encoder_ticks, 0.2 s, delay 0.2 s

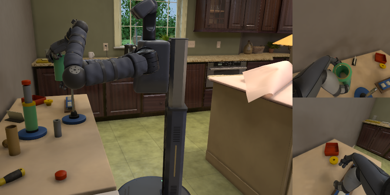R joints 57 59 -64 100 31 -67 110, 643 -345 151, 41 29 -86, 60 -80 2, 49, tips 15 15 124, 24 78 126, 7 79 125, -10 40 66, -22 39 59. L joints 79 31 -47 120 55 -103 97, 519 60 398, 16 -50 -85, -95 -31 0, 54, tips 15 -12 124, 24 -81 126, 6 -82 125, -11 -43 55, -22 -42 51. Torso joints 692. Base. Camera 109 1299 546, -4 -96 -27, -100 3 2
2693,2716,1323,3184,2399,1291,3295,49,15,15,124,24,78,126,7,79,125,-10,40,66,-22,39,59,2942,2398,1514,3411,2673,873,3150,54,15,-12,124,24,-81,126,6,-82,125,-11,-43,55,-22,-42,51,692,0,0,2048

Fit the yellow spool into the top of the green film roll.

2715,2626,1331,2938,2399,1377,3253,49,15,15,124,24,78,126,7,79,125,-10,40,66,-21,39,59,3053,2256,1420,3310,2681,890,3216,39,17,-34,120,23,-68,123,6,-71,123,-11,-44,55,-22,-42,51,690,0,0,2048
